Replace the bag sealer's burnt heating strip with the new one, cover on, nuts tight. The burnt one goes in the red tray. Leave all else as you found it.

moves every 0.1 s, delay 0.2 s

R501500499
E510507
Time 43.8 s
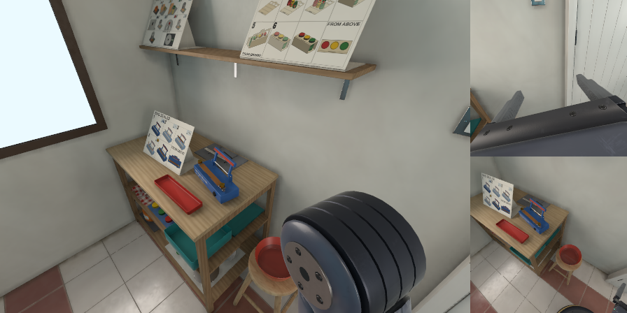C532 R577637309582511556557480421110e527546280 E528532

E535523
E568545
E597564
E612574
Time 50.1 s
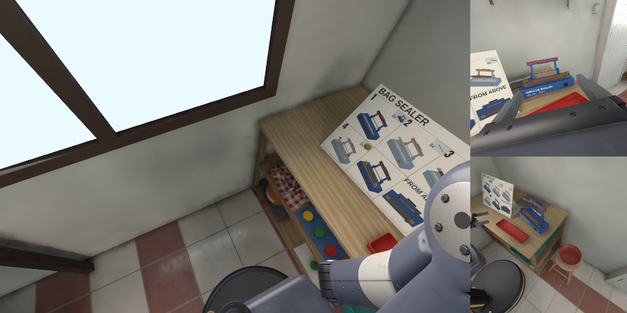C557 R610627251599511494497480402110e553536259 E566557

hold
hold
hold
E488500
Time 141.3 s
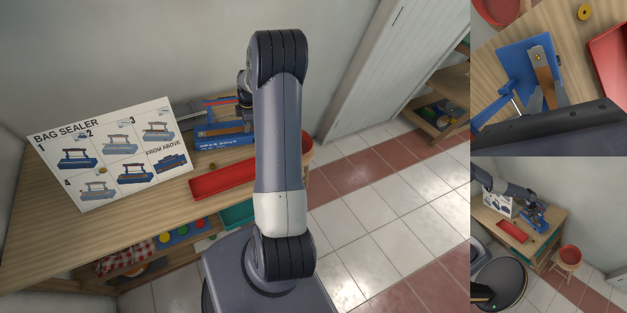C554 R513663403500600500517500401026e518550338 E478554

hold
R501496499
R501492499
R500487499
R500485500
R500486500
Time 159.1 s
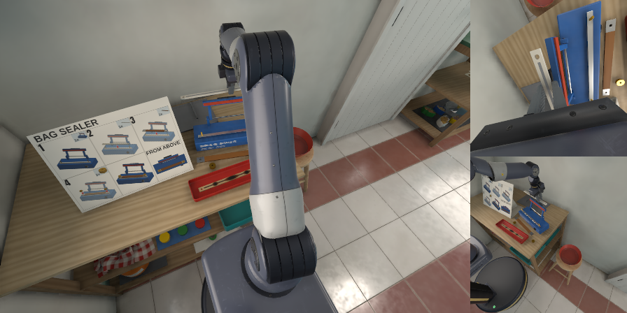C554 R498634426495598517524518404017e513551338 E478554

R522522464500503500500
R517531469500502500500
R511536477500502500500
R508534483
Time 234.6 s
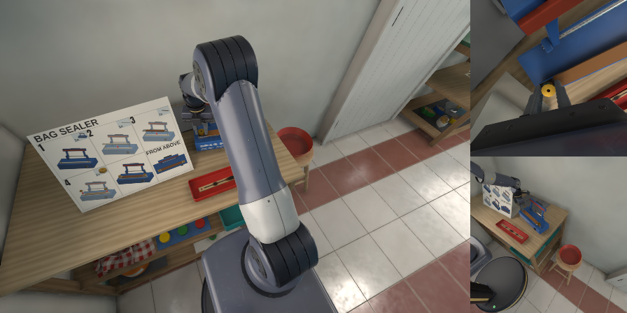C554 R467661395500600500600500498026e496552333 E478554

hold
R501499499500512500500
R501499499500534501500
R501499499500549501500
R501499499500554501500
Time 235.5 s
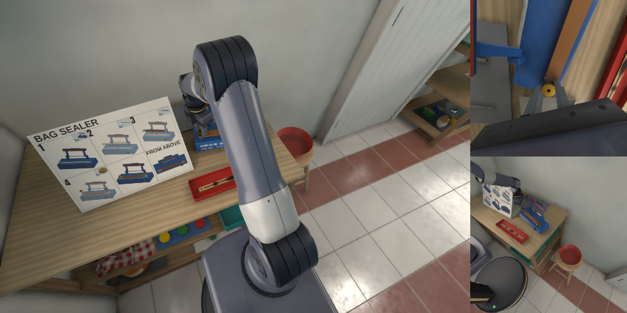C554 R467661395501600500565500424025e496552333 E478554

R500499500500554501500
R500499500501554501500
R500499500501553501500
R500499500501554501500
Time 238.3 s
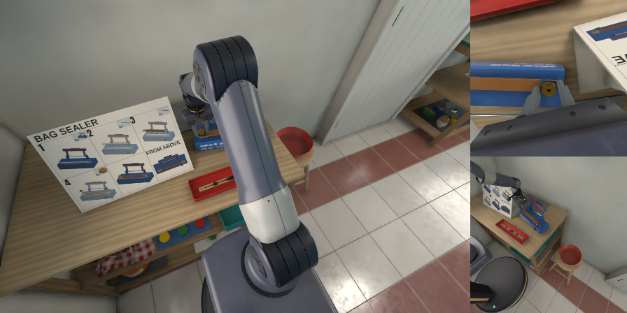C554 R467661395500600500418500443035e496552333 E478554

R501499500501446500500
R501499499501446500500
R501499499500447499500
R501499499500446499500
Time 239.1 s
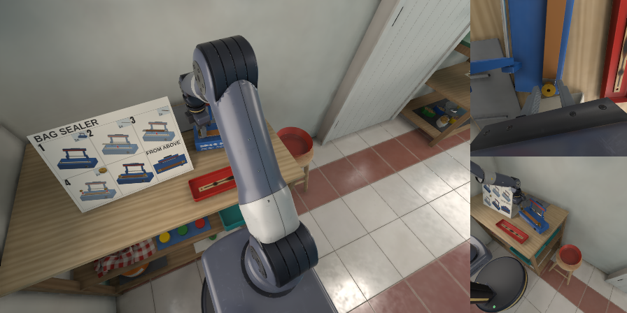C554 R467661395500600500561500421035e496552333 E478554

R500500499500451500500
R501499499501469500500
R501499499
hold
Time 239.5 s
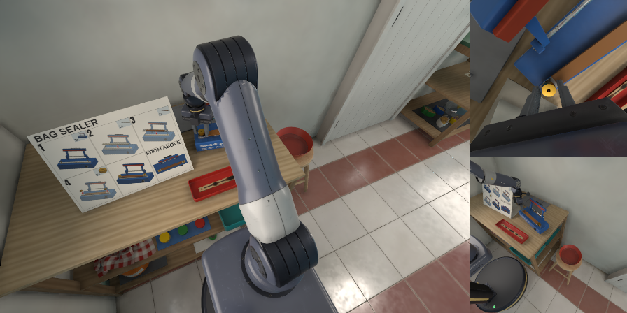C554 R466661395500600499599500488035e496552334 E478554

R501499500500500500500
R501499500
R501499499500500500465
hold
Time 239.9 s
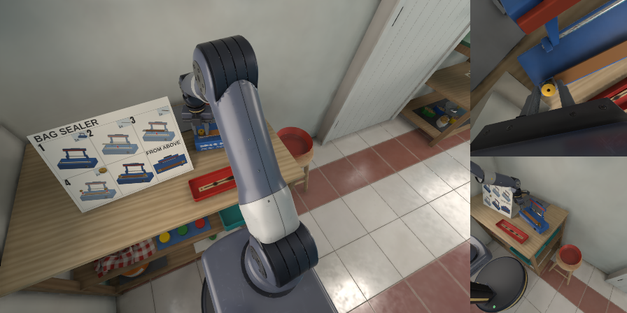C554 R467661395500600500600500498035e496552333 E478554

hold
hold
R501500500500504500500
R501500500500523500500
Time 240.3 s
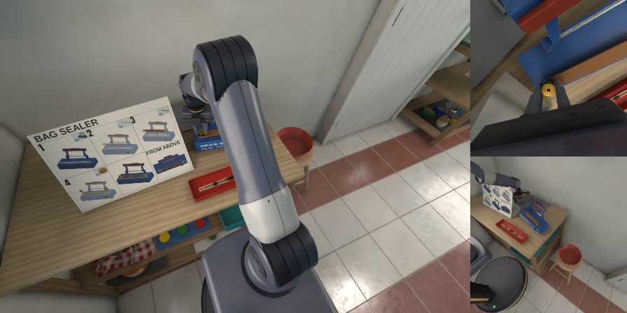C554 R467661395500600500600500498026e496551333 E478554

R501500500500543500500
R501500500500552501500
R501500500500553501500
R501500500500554501500
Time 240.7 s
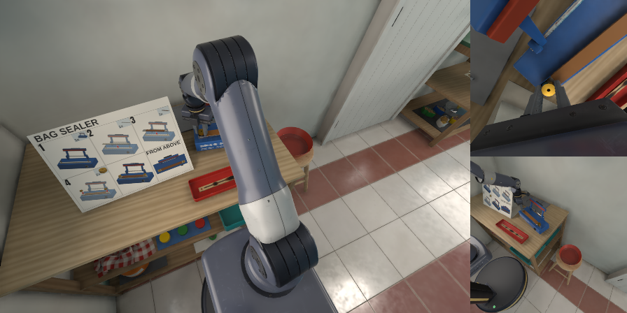C554 R467661395500600500594500465025e496552333 E478554

R501500500500555501500
R501500500500554501500
R501500500500553501500
R501500500500554500500
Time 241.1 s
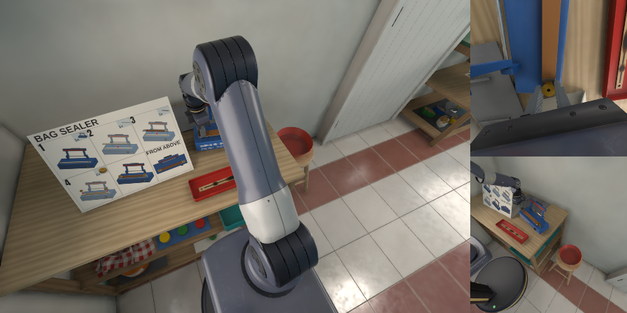C554 R467661395500600500539500408025e496552334 E478554

R501500500500554500500
R501500500501553501500
R501500500501554501500
R501500500500553500500
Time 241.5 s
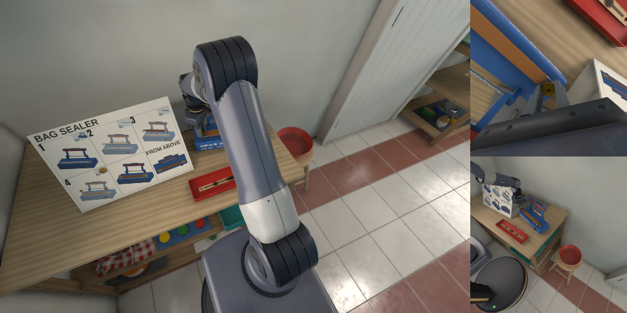C554 R467661395500600500460500408025e496552334 E478554

R501500500500554500500
R501500500500554501500
R501500500500555501500
R501500500500553501500
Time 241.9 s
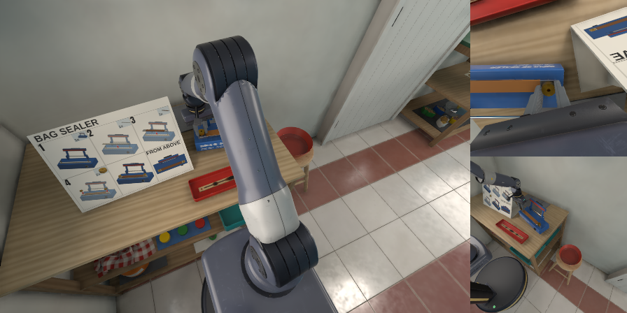C554 R467661395500600500406500466025e496552334 E478554

R501500500500551501500
R501500500501532501500
hold
R501500500500501500500
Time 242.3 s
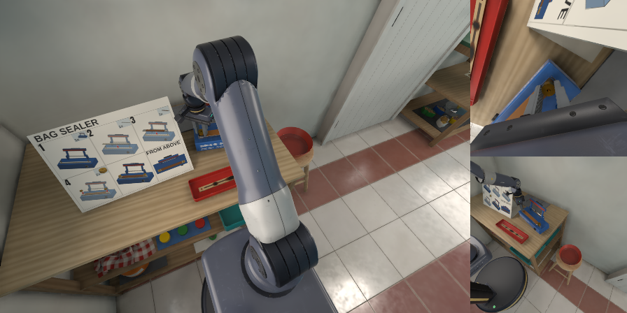C554 R467661395500600499410500543025e496552334 E478554

R501500500500500500500
hold
R501500500500500500515
R501500500500500500510
hold
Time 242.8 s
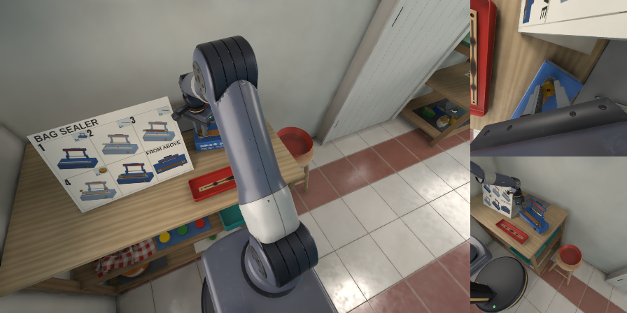C554 R467661395500600500415500552025e496552334 E478554

hold
R501499499500496500500
R501499499500477500500
R500499499500457500500
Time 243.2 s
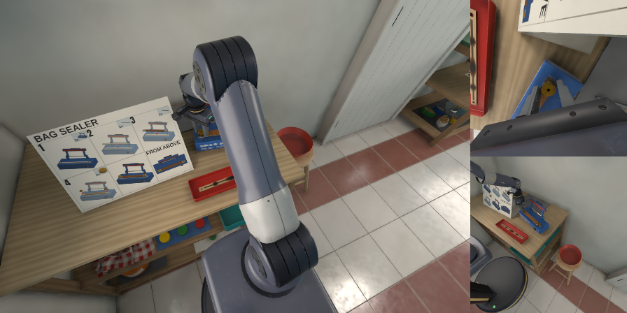C554 R467661395500600500414500550035e496552334 E478554

R500499499500449500500
R501499499500446500500
R501499499500446500500
R501499499500446500500
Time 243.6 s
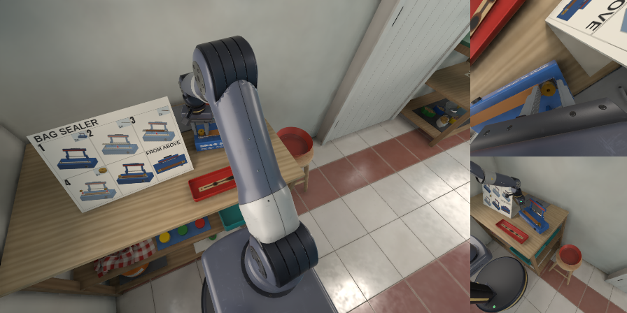C554 R467661395500600500400500492035e496552334 E478554

R501499500500446500500
R501499500500446500500
R501499499501446500500
R500499499501446500500
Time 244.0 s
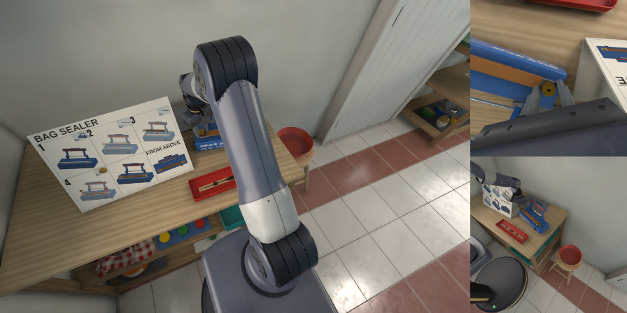C554 R467661395500600500438500421035e496552334 E478554

R500499499500446499500
R501500500500447499500
R501500499500447500500
R501499499500447500500
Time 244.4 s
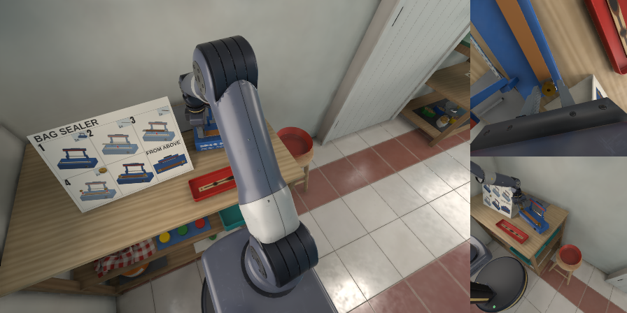C554 R466661395500600500516500401035e496552333 E478554

R501499499500447500500
R501499500500447500500
R501499500500446500500
R501499499501450500500
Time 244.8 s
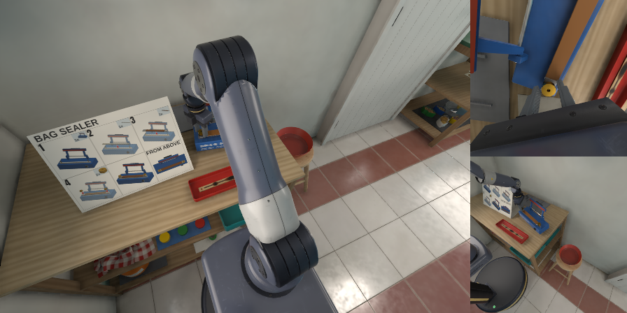C554 R467661395500600500582500443035e496552334 E478554

R501499499501469500500
hold
hold
R500499499500500500500
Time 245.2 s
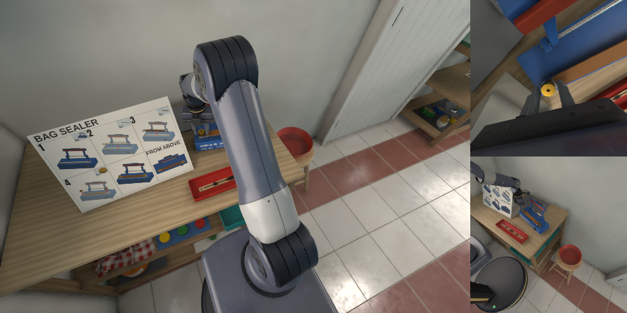C554 R467661395500600500600500498035e496552333 E478554

R500499499500500500465
hold
hold
hold
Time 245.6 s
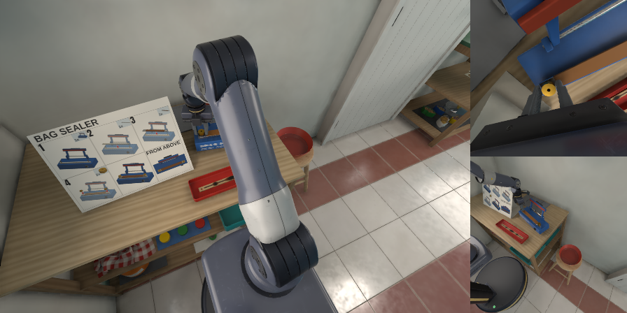C554 R467661395500600500600500498027e496552333 E478554

R501500500500504500500
R501500500500523500500
R501500500500543501500
R501500500500551501500
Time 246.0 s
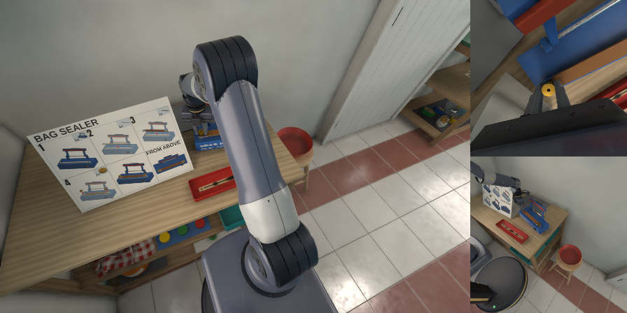C554 R467661395500600500600500491025e496552333 E478554

R501500500500553501500
R501500499500553501500
R501500500500554501500
R501500500500554501500
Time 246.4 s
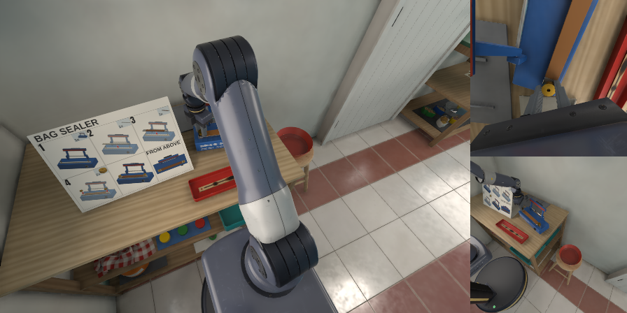C554 R467661395500600500565500424025e496552334 E478554

R501500500500553501500
R501500500500554500500
R501500500500553500500
R501500500501554500500
